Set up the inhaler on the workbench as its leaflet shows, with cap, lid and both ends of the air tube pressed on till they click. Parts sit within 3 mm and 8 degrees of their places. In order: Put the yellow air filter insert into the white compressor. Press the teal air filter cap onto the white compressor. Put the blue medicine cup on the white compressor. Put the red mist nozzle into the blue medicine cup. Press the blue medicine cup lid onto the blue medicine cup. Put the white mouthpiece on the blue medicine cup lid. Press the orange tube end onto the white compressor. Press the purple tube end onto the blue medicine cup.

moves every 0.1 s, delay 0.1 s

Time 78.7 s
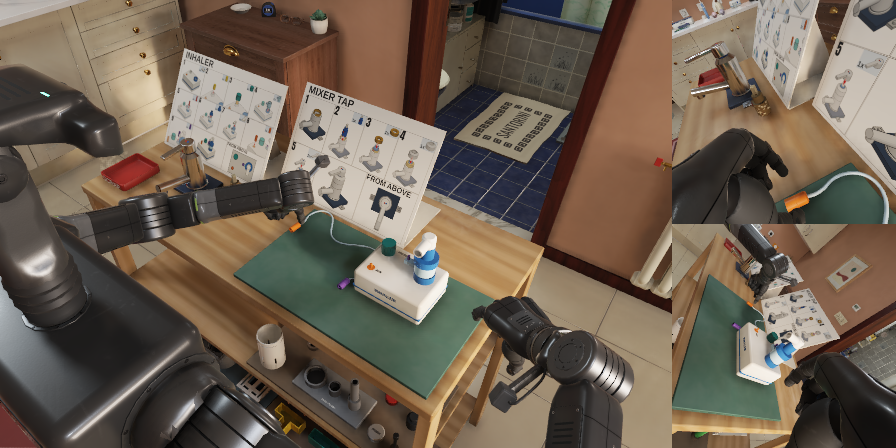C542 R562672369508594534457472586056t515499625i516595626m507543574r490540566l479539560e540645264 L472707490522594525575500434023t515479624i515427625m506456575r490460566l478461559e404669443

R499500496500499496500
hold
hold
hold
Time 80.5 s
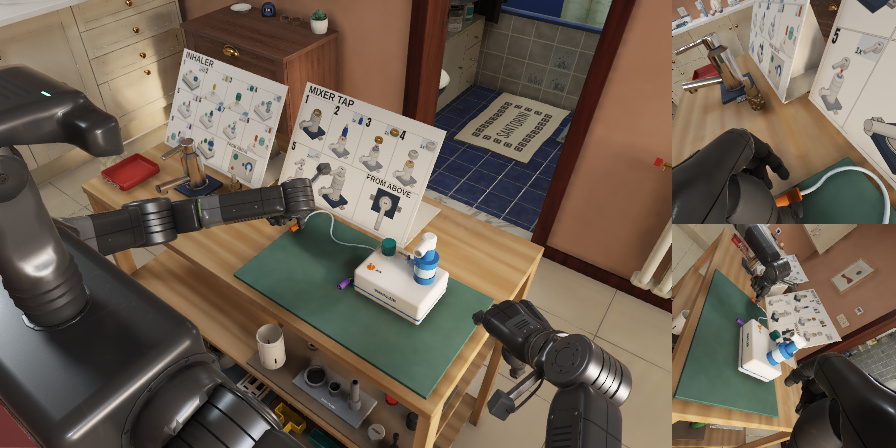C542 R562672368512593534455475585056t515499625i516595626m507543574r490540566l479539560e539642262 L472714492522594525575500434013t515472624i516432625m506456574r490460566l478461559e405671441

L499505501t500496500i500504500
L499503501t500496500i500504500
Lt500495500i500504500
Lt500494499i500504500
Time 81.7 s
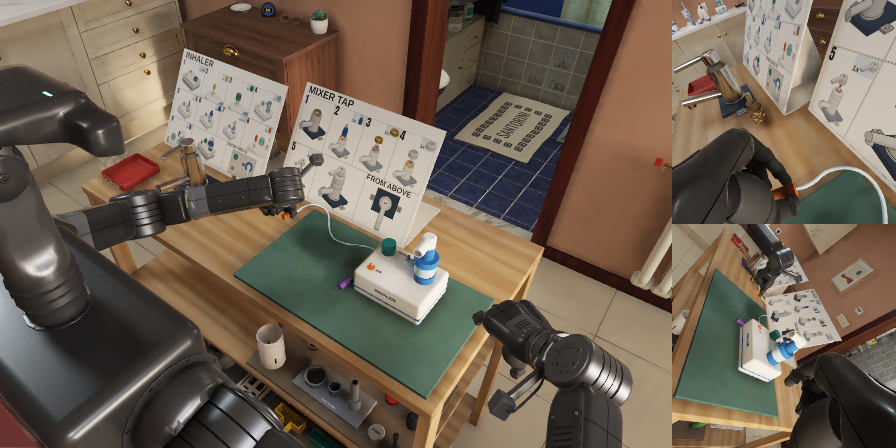C542 R562672368512593534455474585056t515499625i516595626m507543574r490540566l479539560e539642262 L468705492525594522567500425002t515465624i516440625m506456572r490460563l479461557e396668445

L470503500500519500500i501504498m500500497r500499498l500499498
L470502500500519500500m500500497r500499498
L470502500500519499500
L470503500500520499500i500504499r500499499e450483498
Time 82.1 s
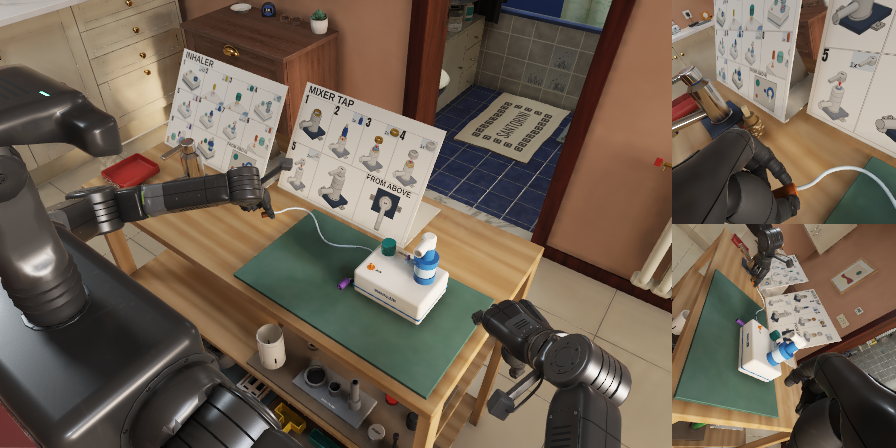C542 R562672368512593534455475585056t515499625i516595626m507543574r490540566l479539560e539642262 L457705492530594516547500411003t515465625i516440625m506456569r490459560l479460555e374667447

L470503500500519500500i500505499
L470503501499519500500
L471503501499519500500m500500499
L471502501500519499500
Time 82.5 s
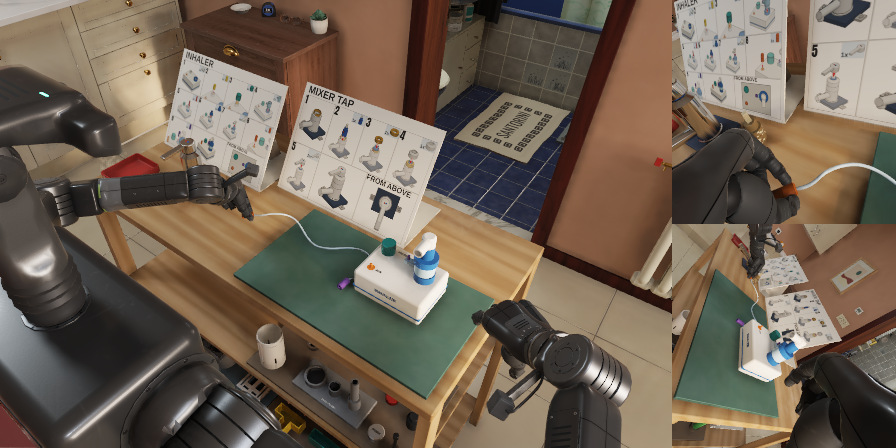C542 R562672368512593534455474585056t515499625i516595626m507543574r490540566l479539560e539642262 L443706491533594505516500401003t515465625i516440625m506456567r490459559l479460554e354660445

L471503501500519499500i501504499
L470504501500519500500i501505499
L471503500500519500500t501493498i501506498l500499499
L471503500499519500500t501492498i501507498m500500499r500499498
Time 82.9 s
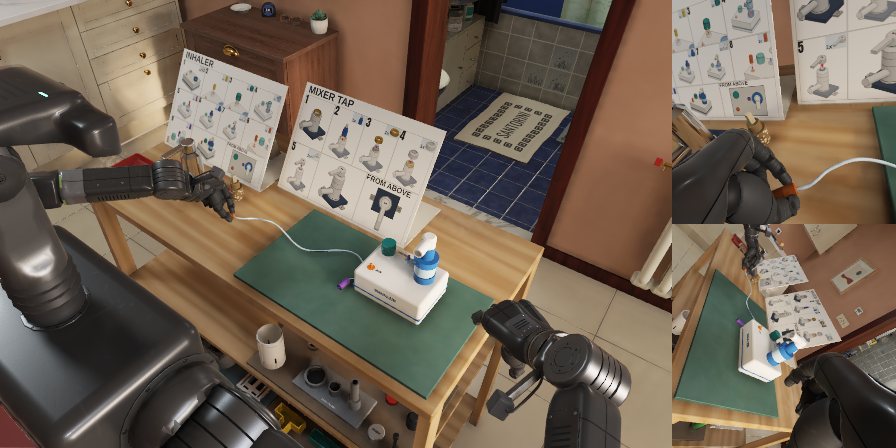C542 R562672368512593534455475585056t515499625i516595626m507543574r490540566l479539560e539642262 L431707491533594496487500401003t515465625i516439625m506456566r490459559l479460554e338651440

L471503501499519500500t501493498i501506498l500499499
L472503501500519499500t501492498i501507498m500500498l500500499
L471503501500519499500t500495499i500504499m500500499
L471503501500519500500r500500501
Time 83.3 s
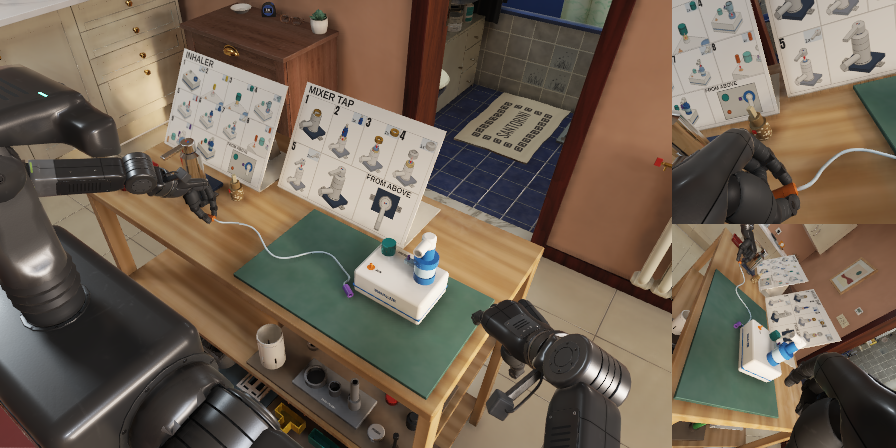C542 R562672368512593534455475585056t515499625i516595626m507543574r490540566l479539560e539642262 L418708491531594486460499408002t515465624i516440625m506456565r490458558l478459553e329642435

L471503500500519500500m500500501l501500501
L473504500500519500500
L480508501500515500500m500500502
L488513500500510500500
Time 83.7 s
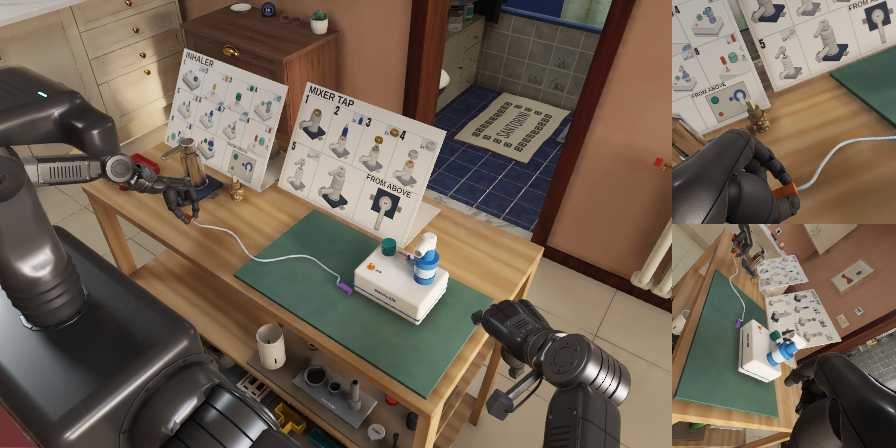C542 R562671368512593534455475585056t515499625i516595626m507543574r490540566l479539560e539642262 L406709491526594478437500423003t515465625i515439625m506456565r490458559l479459553e325637433

L495511499500505499500
hold
hold
hold
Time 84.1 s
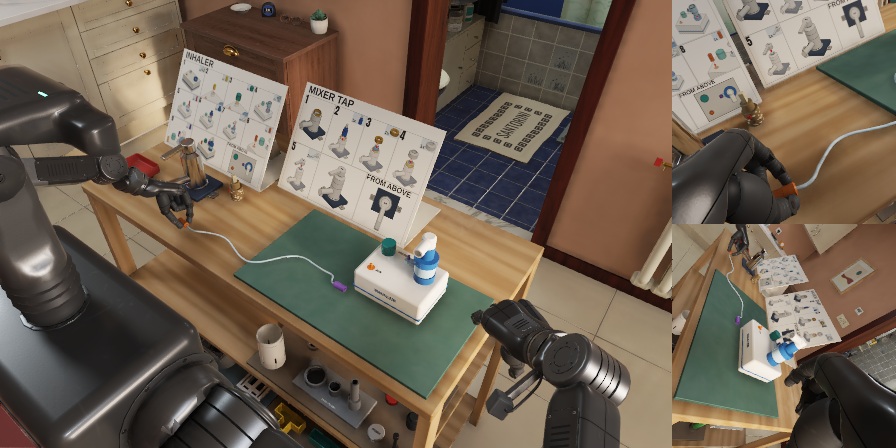C542 R562672368512593534455475585056t515499625i516595626m507543574r490540566l479539560e539642262 L402712491525594476430500429002t515465625i515439625m506456567r490458559l479459553e326639433

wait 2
L501502500
hold
L501501500500500501500
hold
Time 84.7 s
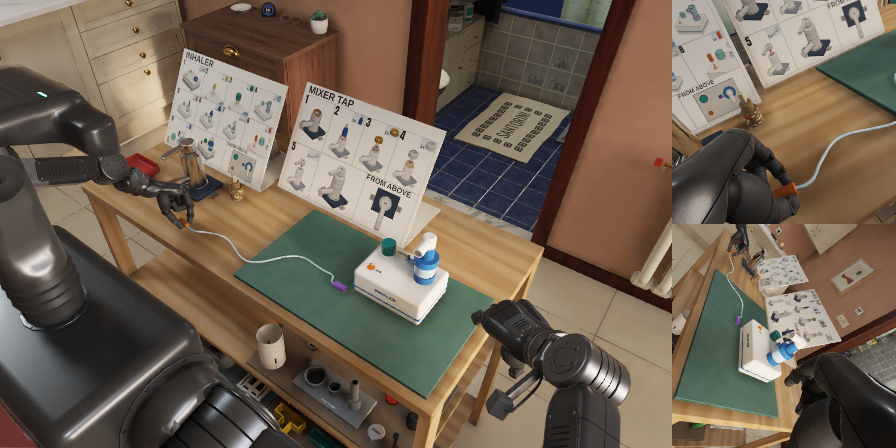C542 R562671368512593534455475585056t515499625i516595626m507543574r490540566l479539560e539642262 L403712491525594476430500429002t515465625i515439625m507456567r490458559l479459553e326639433

hold
L500509499499501499500
L500517499498501498500
L500517499
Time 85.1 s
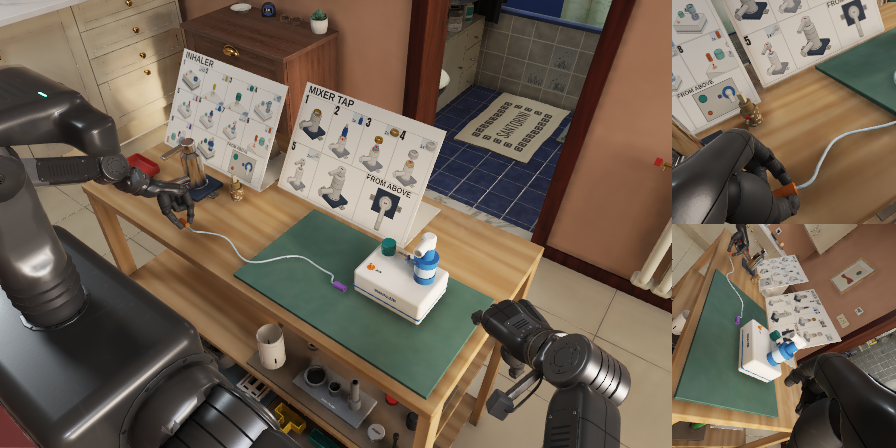C542 R562671368512593534455475585056t515499625i516595626m507543574r490540566l479539560e539642262 L403713491524594475429500429002t515465625i515439625m506456567r490458559l479459553e326639433

L500512500
hold
L500503500
hold
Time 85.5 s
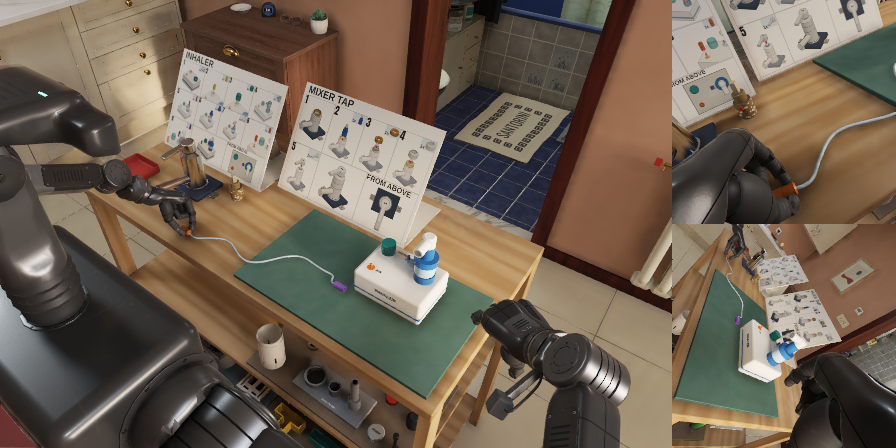C542 R562672368512593534455475585056t515499625i516595626m507543574r490540566l479539560e539642262 L403718490525593474429500429002t515465625i515439625m507456567r490458559l479459553e327642434

hold
Lt500498499i500503499
Lt500501500i500501500
Li500499500
Lt500501500i500498500
Lt500502500i500498500
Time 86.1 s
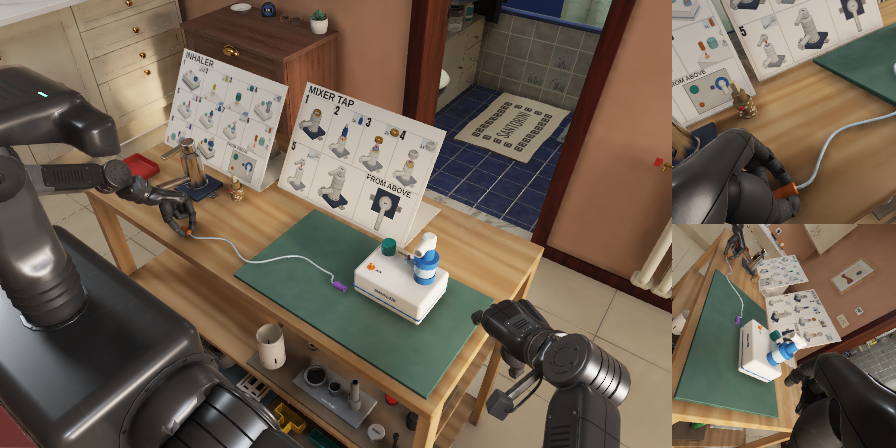C542 R562672368512593534455475585056t515499625i516595626m507543574r490540566l479539560e539642262 L403718490525593474429500429004t515466625i515438626m506456567r490458559l479459553e327642434

Lt500503500i500497500
Lt500510500i500492500m500500502r500500502l500500502
Lt500512500i500489500
Lt500511500i500492500m500500502
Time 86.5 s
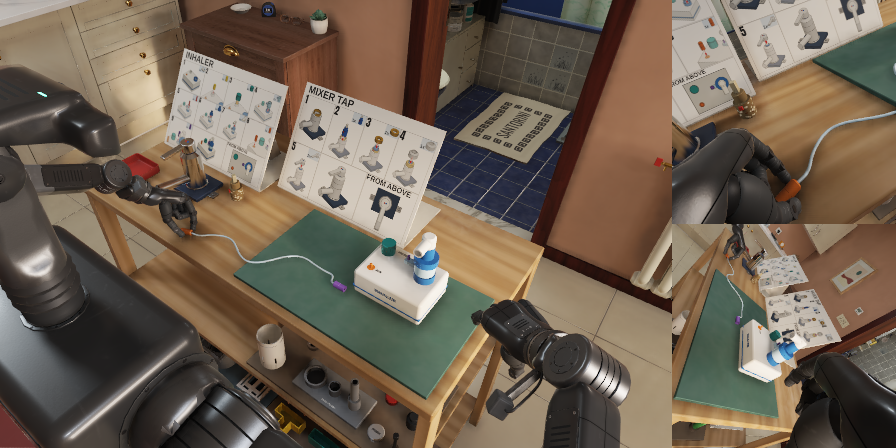C542 R562671368512593534455475585056t515499625i516595626m507543574r490540566l479539560e539642262 L403718490525593474429500429011t515470625i516434625m507456567r490458559l479459554e327642434

Lt500505500i500497500m500501505r499500502l500500502
hold
Lm500500504r500500502
L500495500r500500502l500500501
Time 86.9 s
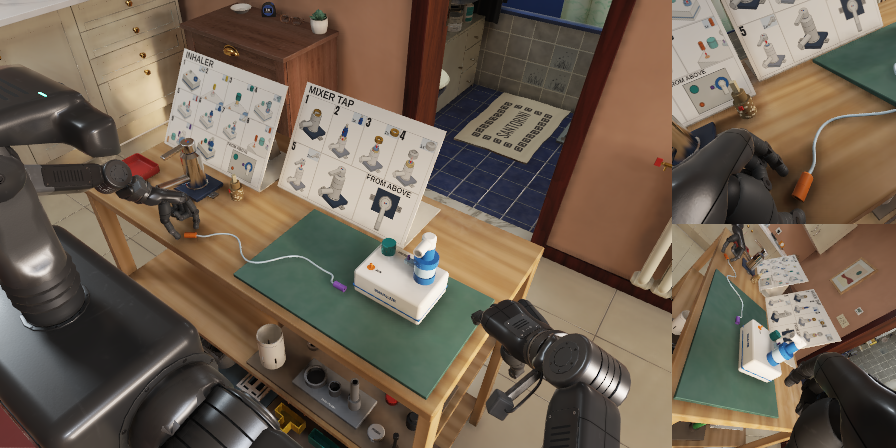C542 R562671368512593534455475585056t515499625i516595626m507543574r490540566l479539560e539642262 L403718490525593474429500429024t515480625i516426625m507457573r490458562l478459557e327642434

L500485500
L500483501r500501501l500501501
L500491500r500501501
hold
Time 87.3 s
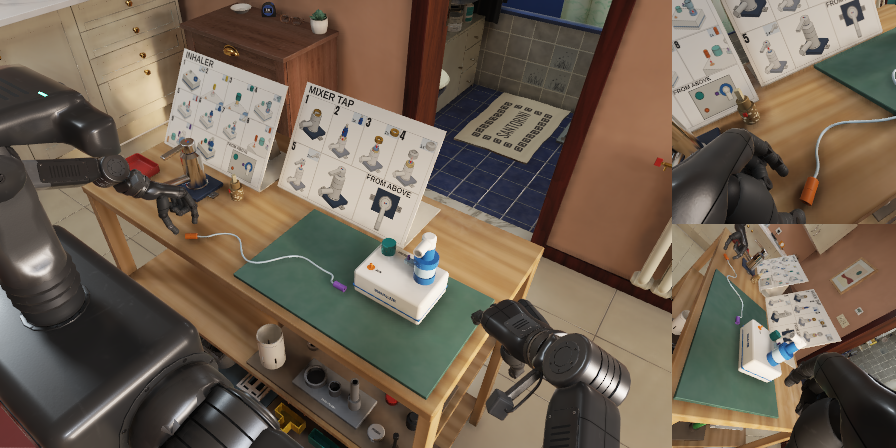C542 R562671368512593534455475585056t515499625i516595626m507543574r490540566l479539560e539642262 L403713490525593474429500429024t515480625i516426625m507456574r490458564l478459558e326640433

Lr500501501l501501501
hold
L501502500500499501500r500501501
L502501499501498504500l500500501
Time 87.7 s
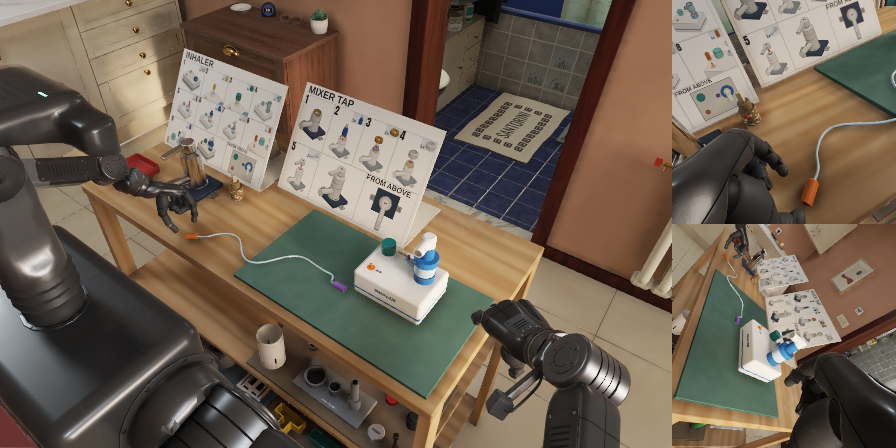C542 R562671368512593534455475585056t515499625i516595626m507543574r490540566l479539560e539642262 L403713490525593474429500429024t515480625i516426625m507456574r490459565l479461559e326639433

L504500498503495508500r500500501
L506498497505493511500
L508498497506492513500
L508498497506491514500
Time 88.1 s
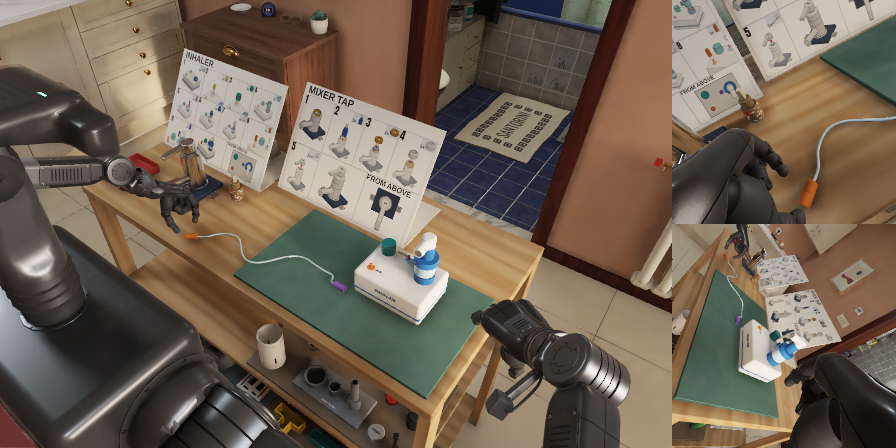C542 R562671368512593534455475585056t515499625i516595626m507543574r490540566l479539560e539642262 L404712489515597481435495424024t515480625i516426625m507456574r490460566l478461560e326638433

L508498498506490515500
L507499499506490515500
L507499499506490515500
L507499498507490515500e515509511
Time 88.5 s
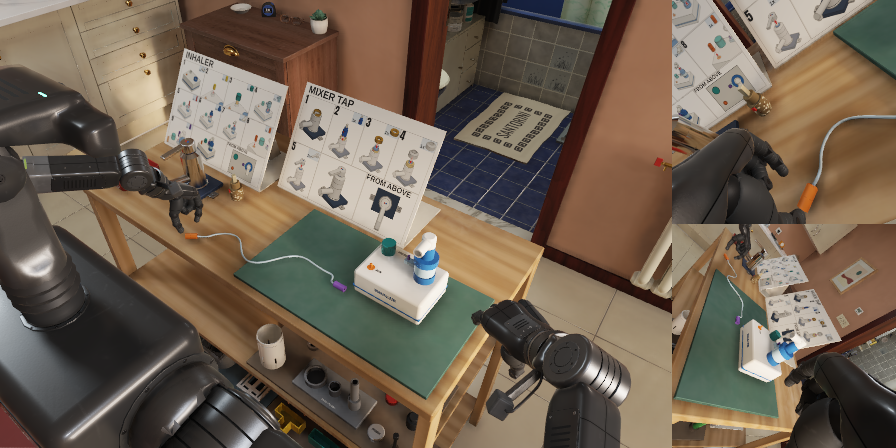C542 R562672368512593534455475585056t515499625i516595626m507543574r490540566l479539560e539642262 L406712489496599490449489415024t515480625i516426625m507456574r490460566l478461560e329640435

L508499498507491515500
L508499498506491516500
L508500497505490516500
L507500498506490515500
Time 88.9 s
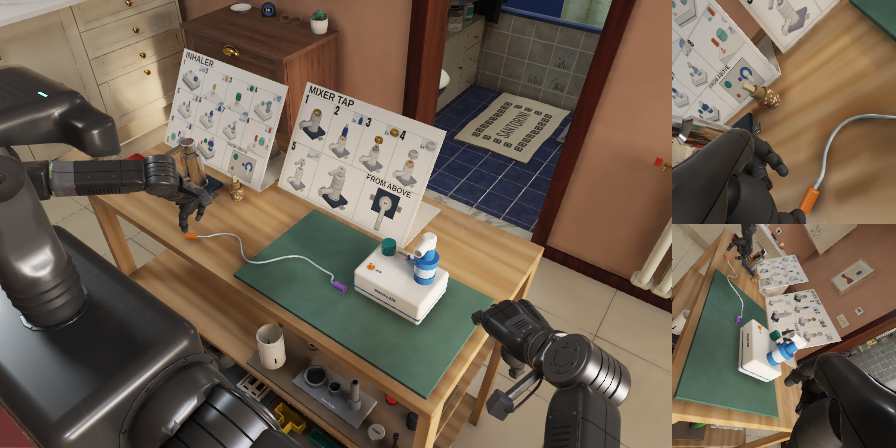C542 R562672368512593534455475585056t515499625i516595626m507543574r490540566l479539560e539642262 L409710488475597498464488407024t515480625i516426625m507456574r490460566l478461560e337646440

L507500498506491515500
L507500498505491515500
L507501498505491515500
L507500498506491515500
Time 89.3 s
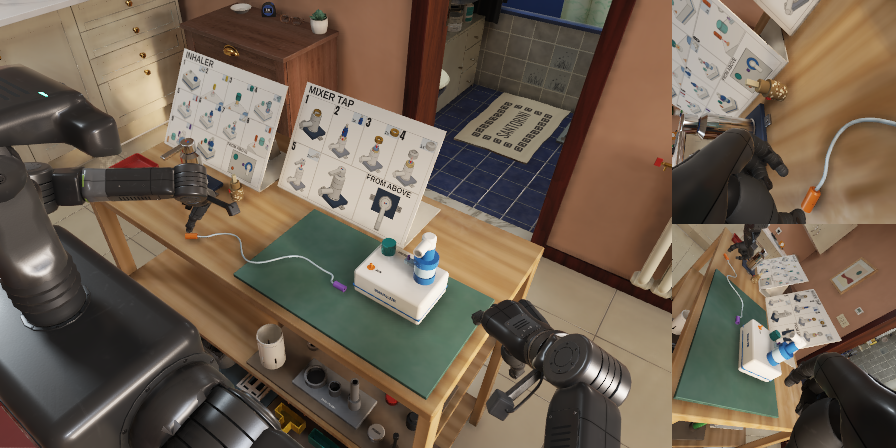C542 R562672368512593534455475585056t515499625i516595626m507543574r490540566l479539560e539642262 L411709487455589501480491402024t515480625i516426625m507456574r490460566l478461560e349653446

L507501498506491516500
L507501498506490516500
L505504498505491513500
L501508499504494510500
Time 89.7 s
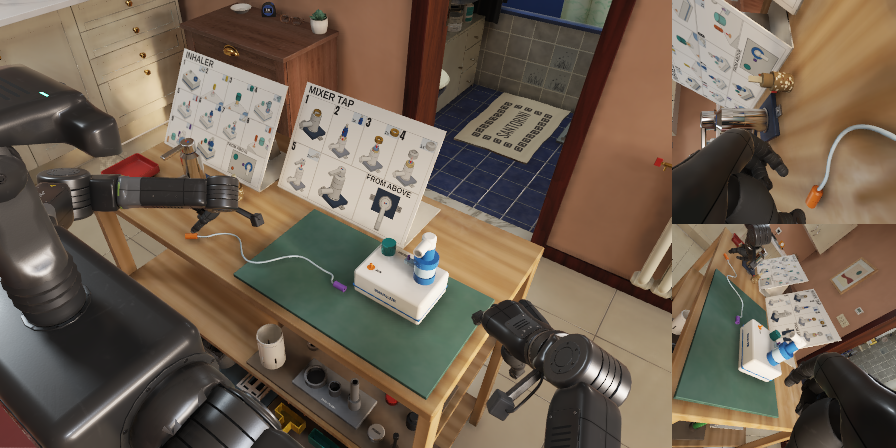C542 R562672368512593534455475585056t515499625i516595626m507543574r490540566l479539560e539642262 L413709487438578501494496400024t515480625i516426625m507456574r490460566l478461560e364658449

L498509499503496507500
hold
hold
hold
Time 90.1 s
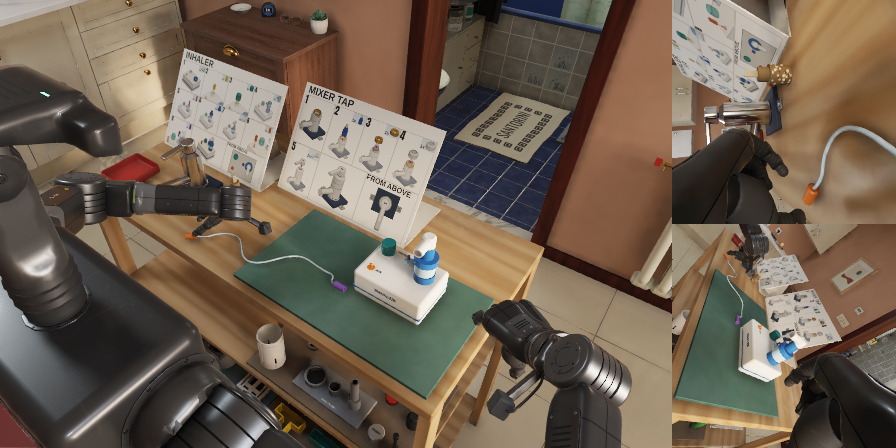C542 R562672368512593534455475585056t515499625i516595626m507543574r490540566l479539560e539642262 L413711486430571499501500400024t515480625i516426625m507456574r490460566l478461560e371661449

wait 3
L499502501
hold
hold
L499501500
hold
L498502500t500496500i500503500
L495509500t500493500i500505500
L493516500e495500499
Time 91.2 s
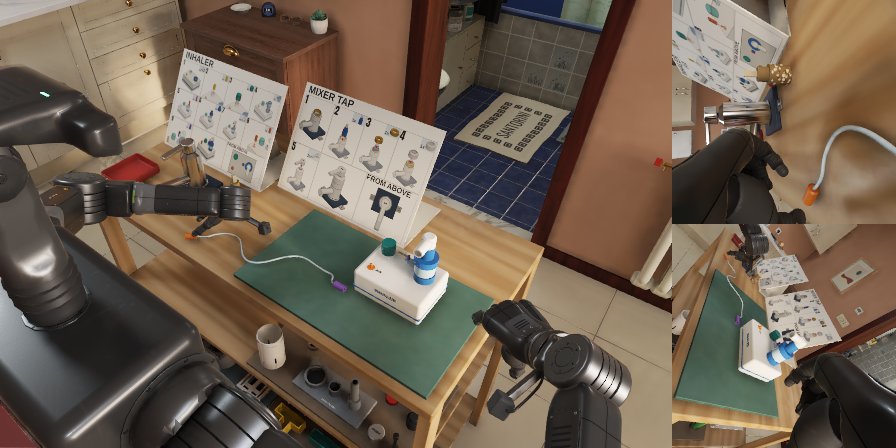C542 R562672368512593534455475585056t515499625i516595626m507543574r490540566l479539560e539642262 L413711486430571499501500400023t515479625i516427625m507456574r490460566l478461560e371661449

L492518500t500494500i500505500e496500499
L493515501t500495500i500505500
L495512501t500495500i500505500
L496509500t500495500i500505500
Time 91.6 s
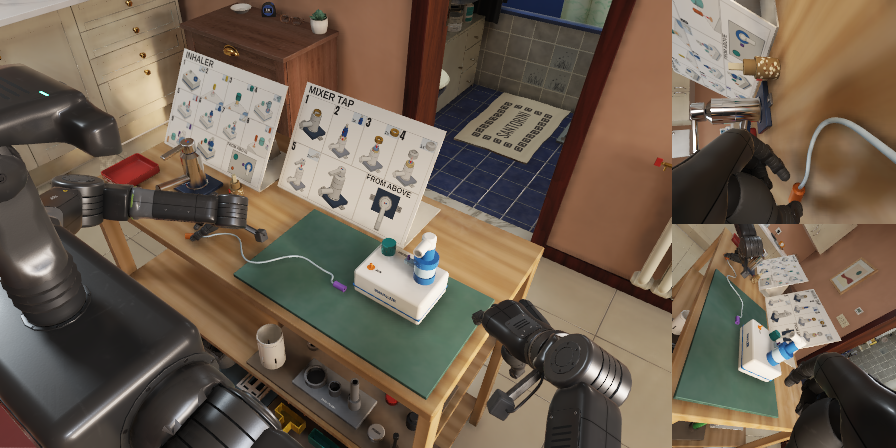C542 R562672368512593534455475585056t515499625i516595626m507543574r490540566l479539560e539642262 L410717486430571499501500400011t515471625i516434626m507456574r490460566l478461560e369662448

L497506500t500494500i500505500
Lt500494500i500505500
Lt500494500i500506500
Lt501496499i501504499
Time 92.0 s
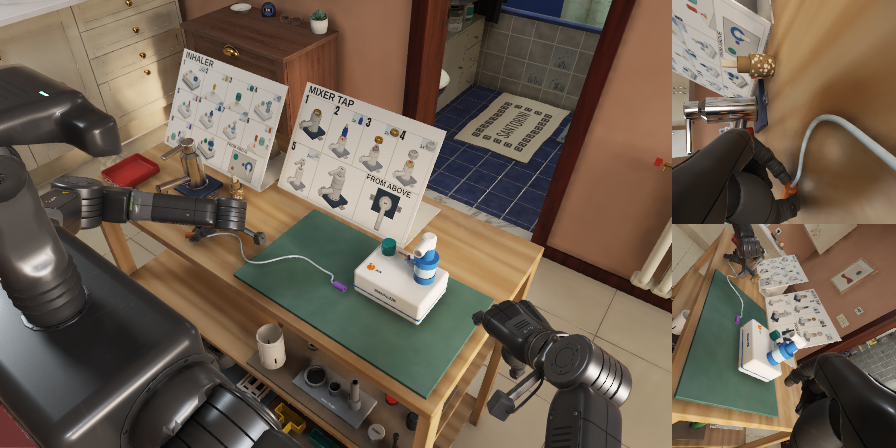C542 R562672368512593534455475585056t515499625i516595626m507543574r490540566l479539560e539642262 L409719487430571500501500400004t515466625i515438626m507456574r490460566l478461560e369663448

Lt501492497i501508497m500500498r500500499l501500499
L498501500t502488495i502512495m500500497r500500497l501500497
L499487499i502513496m500500497
L499471500t501490497i502510497m500500497r500500497l501500497
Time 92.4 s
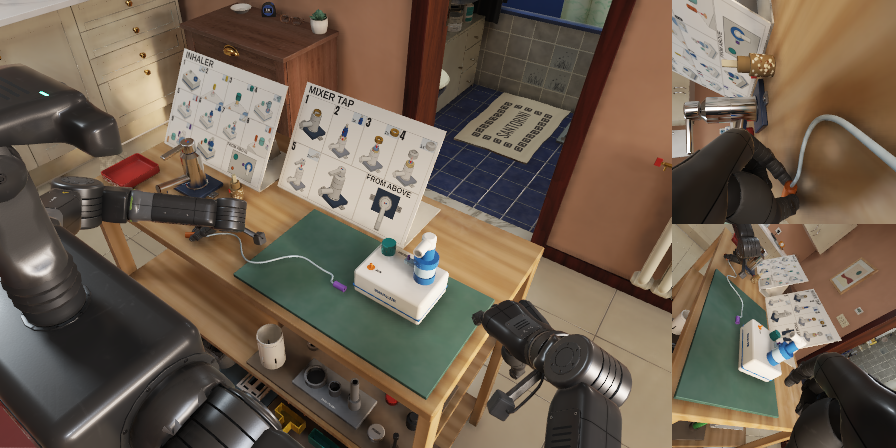C542 R562672368512593534455475585056t515499625i516595626m507543574r490540566l479539560e539642262 L409719487430571500501500400002t515464625i515439626m507456573r490460565l479461559e369663448

L501459501500500499500t501493498i501506498m500500497r500500497e494477508
L502454503500500498500t501495498m500500497r500500497l500500498e495465512
L506453506499501494500m500500497l500500498e495463511
L510453510498502490500i501506499m500500497r500499498l500499498e494470507
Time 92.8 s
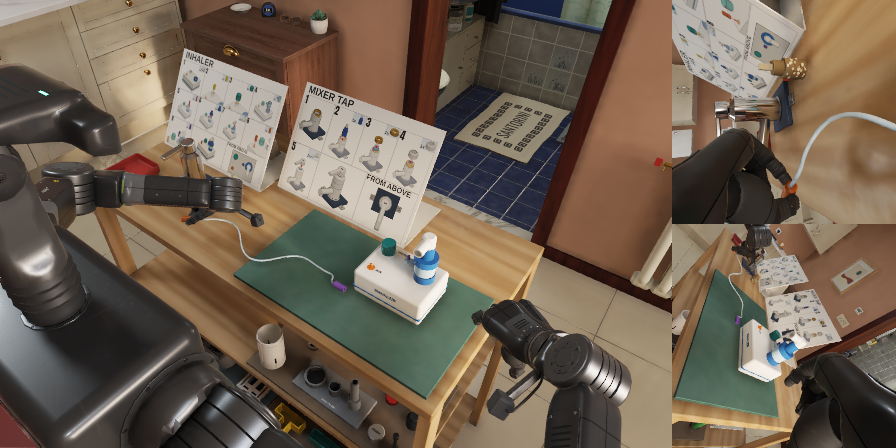C542 R562672368512593534455475585056t515499625i516595626m507543574r490540566l479539560e539642262 L410703487431573500500500400002t515465624i516439625m507456569r490460561l479461555e366654451

L515453515497502486500
L518454518497503483500
L520456519497503481500t500494499
L520455520497503481500
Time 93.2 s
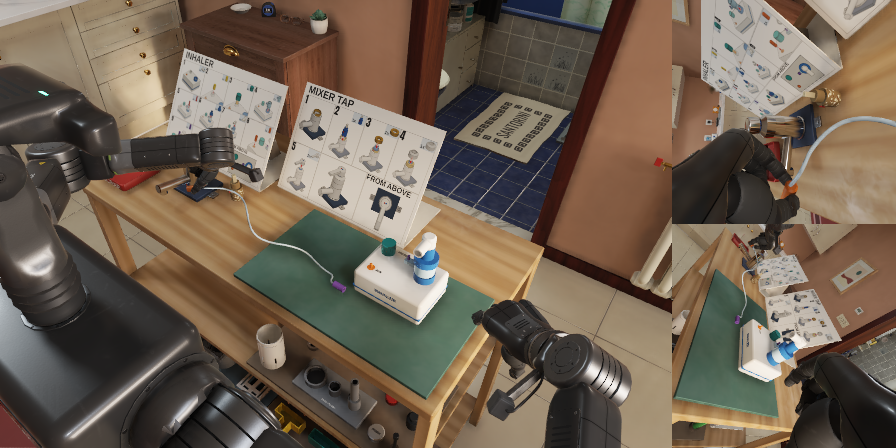C542 R562672368512593534455475585056t515499625i516595626m507543574r490540566l479539560e539642262 L417683493446584499497497400003t515465624i516439626m507456566r490459559l479460554e364644453

L520456520497503481500
L520456520498503481500
L519457519498503481500e505483503
L519457519497503481500e507482503
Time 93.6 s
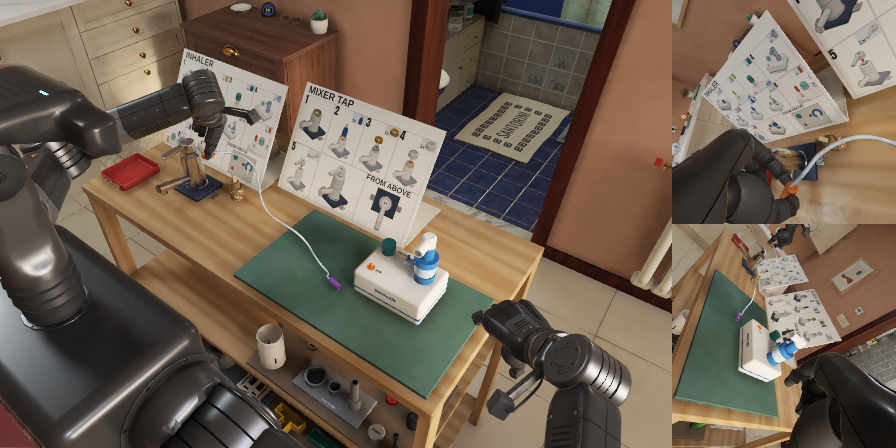C542 R562672368512593534455475585056t515499625i516595626m507543574r490540566l479539560e539642262 L427664501472596497491494401003t515465625i516439626m507456566r490459559l479460554e365638454

L519457520497503480500t501493498i500507498
L519458520498503481500
L518460519498503482500i501506498
L516465516498502484500
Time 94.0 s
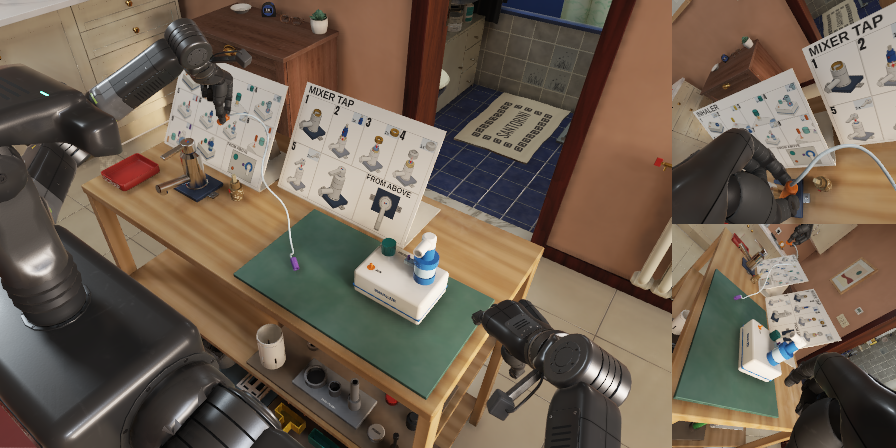C542 R562672368512593534455475585056t515499625i516595626m507543574r490540566l479539560e539642262 L436645510500600493485493401002t515465624i515440626m507456566r490459559l479460554e370631456

L511476511499501488500t501492498i501508498r500499499
L506486506500501493500t501494498i501506498
L502494502500501497500
hold
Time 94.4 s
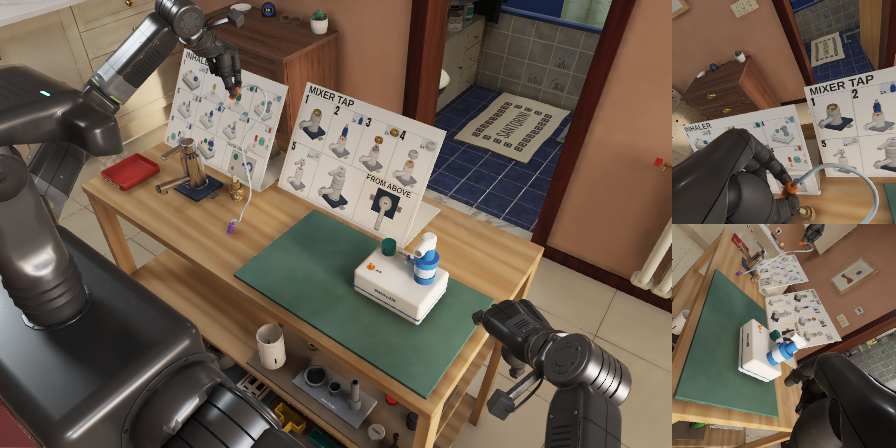C542 R562672368512593534455475585056t515499625i516595626m507543574r490540566l479539560e539642262 L443634515517598490481493402002t515465624i516439626m507456566r490458559l479460553e375627456

Lm500500501r500500501
hold
hold
hold
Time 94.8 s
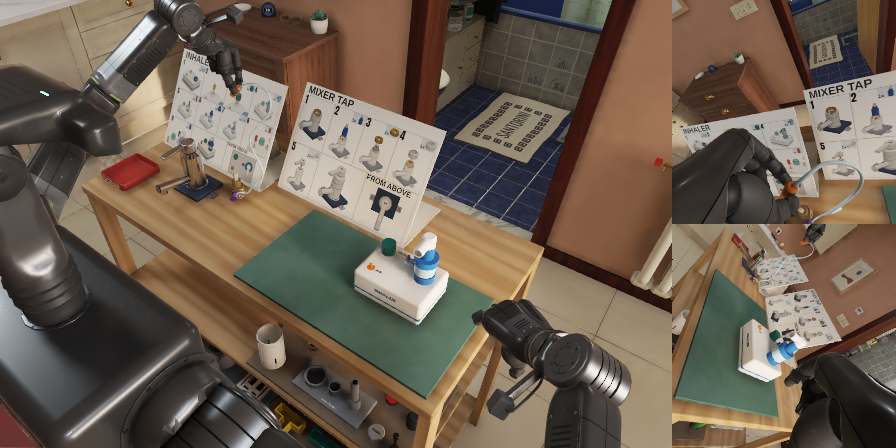C542 R562672368512593534455475585056t515499625i516595626m507543574r490540566l479539560e539642262 L443633515517598490480493402003t515465624i516439625m507456567r490458559l479460553e375627456

hold
hold
hold
hold
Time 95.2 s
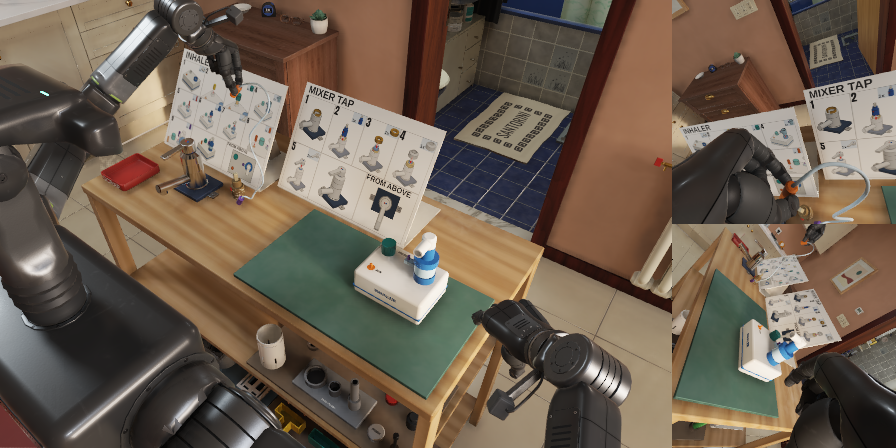C542 R562672368512593534455475585056t515499625i516595626m507543574r490540566l479539560e539642262 L443633515517598490480493402003t515465624i516439625m507456567r490458560l479460553e375627456

hold
hold
hold
hold
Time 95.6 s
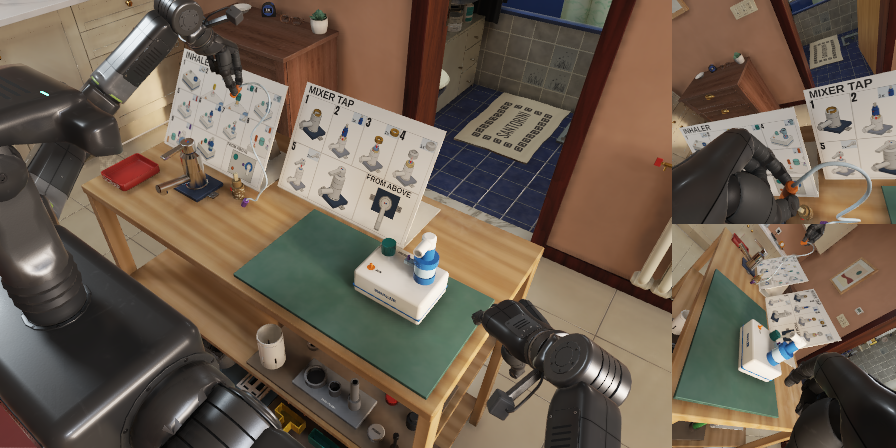C542 R562672368512593534455475585056t515499625i516595626m507543574r490540566l479539560e539642262 L443633515517598490480493402003t515465624i516439625m507456567r490458559l479460553e375627456

hold
hold
hold
hold
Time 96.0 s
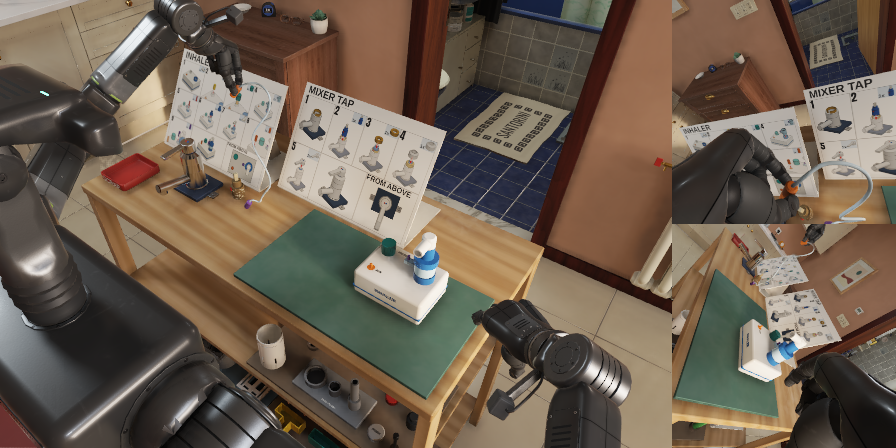C542 R562672368512593534455475585056t515499625i516595626m507543574r490540566l479539560e539642262 L443633515517598490480493402003t515465624i516439625m507456567r490458560l479460553e375627456

hold
hold
Lt502494499
hold
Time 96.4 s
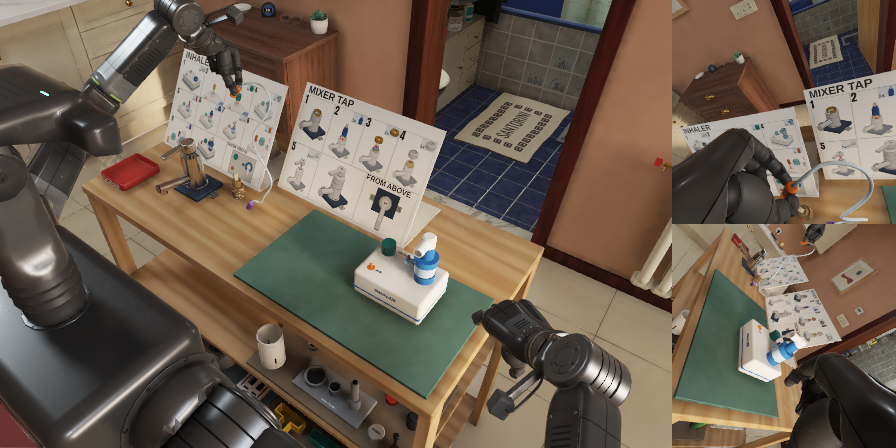C542 R562672368512593534455475585056t515499625i516595626m507543574r490540566l479539560e539642262 L443633515517598490480493402003t515465624i516439625m507456567r490458560l479460553e375627456

hold
hold
hold
hold
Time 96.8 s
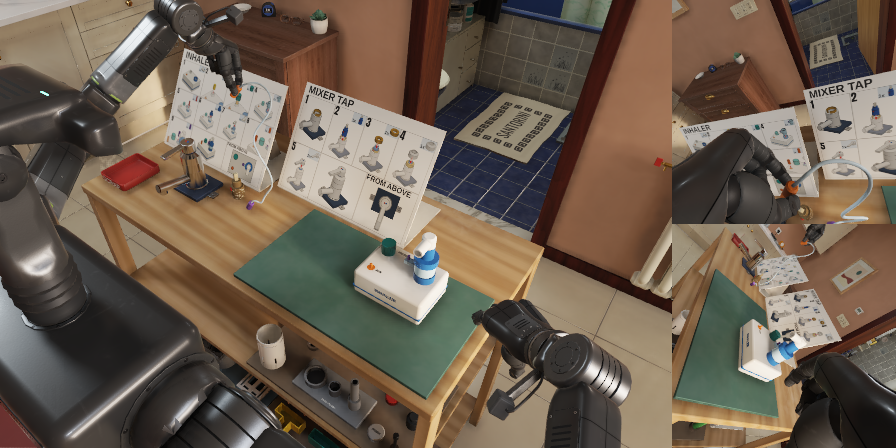C542 R562672368512593534455475585056t515499625i516595626m507543574r490540566l479539560e539642262 L443633515517598490480493402003t515465625i516440625m507456567r490458560l479460553e375627456

hold
hold
L507500485500500496500
L517500471499501492500
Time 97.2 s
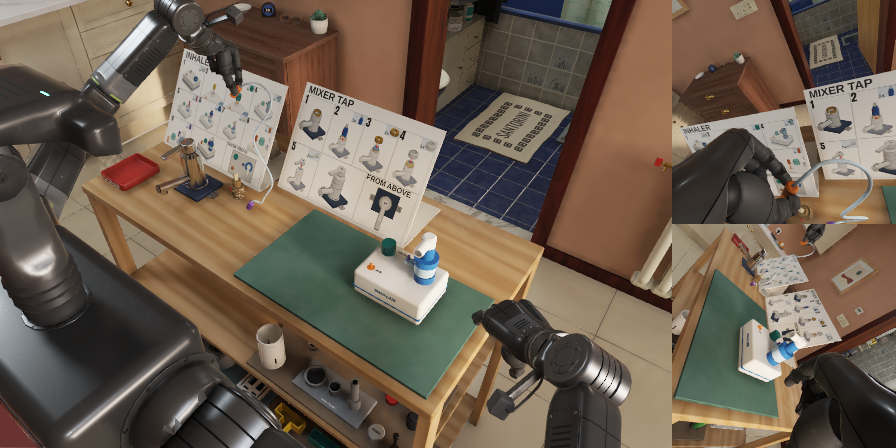C542 R562672368512593534455475585056t515499625i516595626m507543574r490540566l479539560e539642262 L443633515517598490480493402003t516465625i516440625m507456567r490458560l479460553e375627456

L524500461498501489500e493508499
L527499456497502487500t501493498i501507498
L527501454497502487500i501506498
L528504453497502487500t501492498i501507498m500500499r499500499
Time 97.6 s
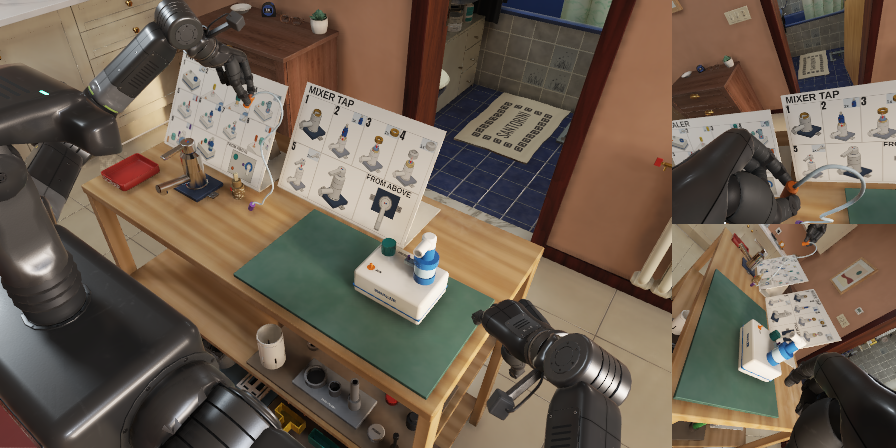C542 R562672368512593534455475585056t515499625i516595626m507543574r490540566l479539560e539642262 L453632500532594488478495403003t516465625i516440625m507456567r490458560l479460553e372632456

L527509453497502487500t501491497i501509497m500500498r499499498l500499499
L525515453497502488500t501492498i501507498
L522521455497501489500t500494498i500506498r500500499
L520526455497501490500e497518497
